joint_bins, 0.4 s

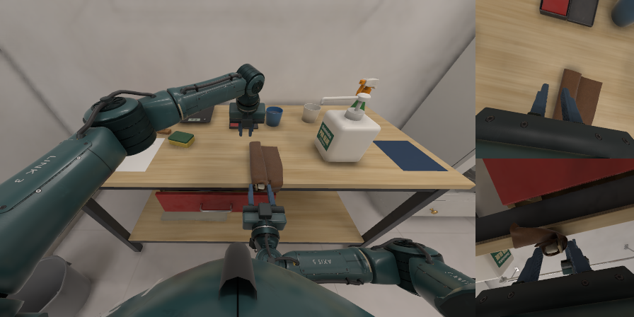R joints 34 30 -91 121 -56 -92 -89, 420 -70 761, 100 -1 0, 1 100 2, 46. L joints 92 -1 -86 53 75 -84 -126, 614 -29 846, 31 1 -95, -1 -100 -1, 24. Torso joints 234. Base. Head 0 42. Camera 113 0 1168, 74 0 -67, 0 -100 0

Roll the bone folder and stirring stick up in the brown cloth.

130 128 131 125 131 132 129 107 128 128 128 128 128 128 128 55 128 128 128 128 128 128
